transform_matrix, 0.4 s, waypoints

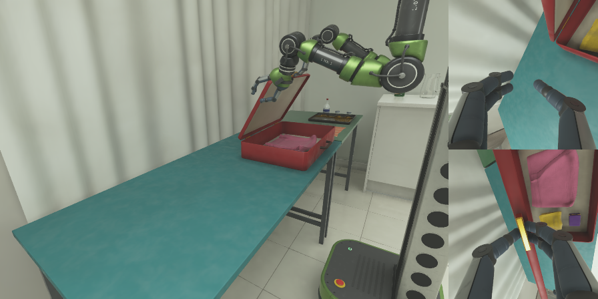R 537 -170 430, 44 0 -90, -88 17 -44, 5, tips 0 -11 145, 12 10 147, -12 13 147. L 540 224 357, 82 0 -58, -54 -34 -77, 33, tips 0 26 146, 12 -24 147, -12 -24 147. Base. Camera 60 1122 473, 57 -76 -33, -81 -59 -4
right matrix: -0.148 -0.883 0.445 0.537 -0.986 0.167 0.002 -0.170 -0.076 -0.438 -0.896 0.430; gripper: 0.005; thumb: 0.000 -0.011 0.145; index: 0.012 0.010 0.147; middle: -0.012 0.013 0.147
left matrix: 0.198 -0.541 0.818 0.540 -0.939 -0.343 0.000 0.224 0.281 -0.768 -0.576 0.357; gripper: 0.033; thumb: 0.000 0.026 0.146; index: 0.012 -0.024 0.147; middle: -0.012 -0.024 0.147
base: 0.000 0.000 0.000

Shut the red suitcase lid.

right matrix: -0.142 -0.858 0.494 0.514 -0.987 0.164 0.000 -0.170 -0.081 -0.487 -0.869 0.416; gripper: 0.000; thumb: 0.000 -0.002 0.141; index: 0.012 0.000 0.143; middle: -0.012 0.003 0.143
left matrix: 0.198 -0.540 0.818 0.539 -0.939 -0.343 0.001 0.223 0.280 -0.769 -0.575 0.358
